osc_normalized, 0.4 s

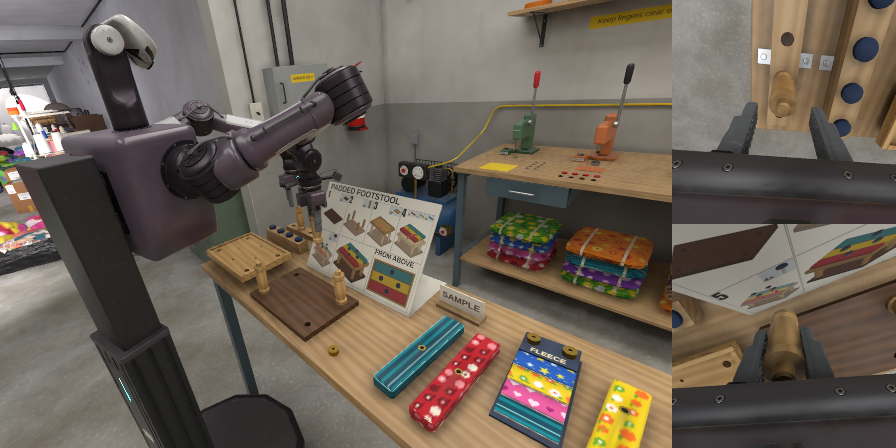R 400 -202 172, 0 0 -100, -50 -86 0, 30. L 609 53 145, 0 0 -100, -97 23 0, 50. Base. Camera -317 -805 589, 74 54 -41, 55 -83 -10

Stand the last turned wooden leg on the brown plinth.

[0.000, 0.000, 0.000, 0.000, 0.000, 0.000, 0.68, 0.002, 0.005, -0.305, 0.000, 0.000, 0.000, 0.08, 0.000, 0.000, 0.000]
